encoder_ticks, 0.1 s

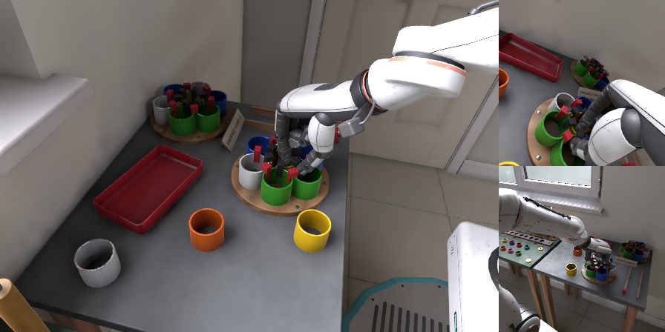R joints -5 -15 137 -51 33 54, 515 -18 63, 5 -3 -100, 90 -42 6, 0, tips 22 51 175, 23 82 177, 9 62 95, -14 58 84, -30 58 76. Torso joints 309. Base. Camera 432 476 493, 25 -70 -67, -93 -37 5
1995,1873,3612,1463,2420,2668,0,22,51,175,23,82,177,9,62,95,-14,58,84,-30,58,76,309,0,0,2048

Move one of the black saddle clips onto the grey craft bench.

1996,1869,3610,1469,2423,2658,0,24,69,169,26,63,170,9,62,91,-15,59,80,-30,59,73,309,0,0,2048
